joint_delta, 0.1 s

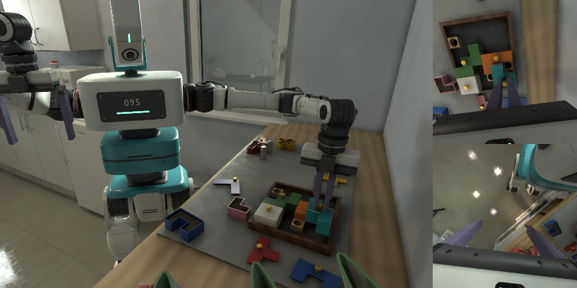R joints 130 55 -85 123 -49 107 -105, 285 -215 304, 0 0 -100, 0 100 0, 128. L joints 80 72 -71 83 87 -99 -29, 461 496 114, 1 -2 -100, 63 78 0, 13. Torso joints 391. Base. Camera 983 119 537, -91 16 -38, 18 98 -1

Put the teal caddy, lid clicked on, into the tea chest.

L489512502511507523503487 B500500500
